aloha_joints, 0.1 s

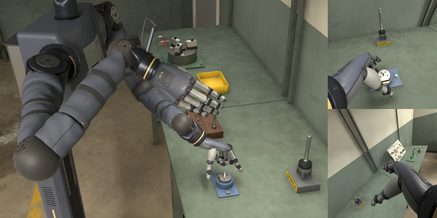R joints 73 70 -45 138 -130 87 -54, 509 -251 506, 63 50 -60, 64 -76 3, 96, tips 15 -12 123, 21 106 124, 4 106 125, -13 107 122, -28 104 102. L joints 18 10 -51 92 -17 -63 96, 538 -14 56, 28 -43 -86, -88 -48 -5, 70, tips 15 12 123, 15 -103 125, 7 -44 74, -10 -40 66, -22 -39 59. Torso joints 863. Base. Camera 634 -1154 1023, -21 82 -53, 97 22 -5
[0.313, 0.174, -0.882, 1.613, -0.305, -1.104, 1.677, 0.73, 0.015, 0.012, 0.123, 0.015, -0.103, 0.125, 0.007, -0.044, 0.074, -0.010, -0.040, 0.066, -0.022, -0.039, 0.059, 1.271, 1.224, -0.789, 2.401, -2.275, 1.510, -0.947, 1.00, 0.015, -0.012, 0.123, 0.021, 0.106, 0.124, 0.004, 0.106, 0.125, -0.013, 0.107, 0.122, -0.028, 0.104, 0.102, 0.863, 0.000, 0.000, 0.000]

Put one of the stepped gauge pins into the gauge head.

[0.296, 0.178, -0.878, 1.659, -0.316, -1.152, 1.673, 0.51, 0.015, -0.004, 0.124, 0.014, -0.091, 0.126, 0.007, -0.043, 0.074, -0.010, -0.040, 0.066, -0.021, -0.039, 0.059, 1.271, 1.225, -0.789, 2.403, -2.274, 1.510, -0.946, 1.00, 0.015, -0.012, 0.123, 0.021, 0.106, 0.124, 0.004, 0.106, 0.125, -0.013, 0.107, 0.122, -0.028, 0.104, 0.102, 0.863, 0.000, 0.000, 0.000]
